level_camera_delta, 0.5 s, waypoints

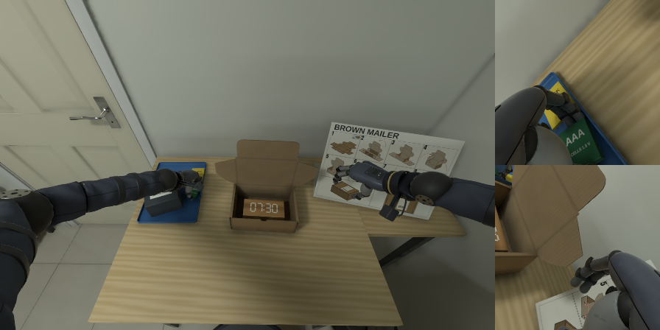R 307 525 380, -4 96 27, -61 -24 75, 50, tips 15 14 124, 24 79 125, 6 79 125, -10 40 66, -21 39 59. L -216 698 490, 0 100 0, -23 0 -97, 51, tips 15 -13 125, 24 -79 125, 6 -79 125, -10 -40 62, -21 -39 56. Base. Head 0 48. Camera 716, 0 74 67, 100 0 0

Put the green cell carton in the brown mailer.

R500500500500500500499t500500500i500500500m500500500l500500500 L499477498500500500485t501485498i500508499m500508499r500500496l500499496 E499501
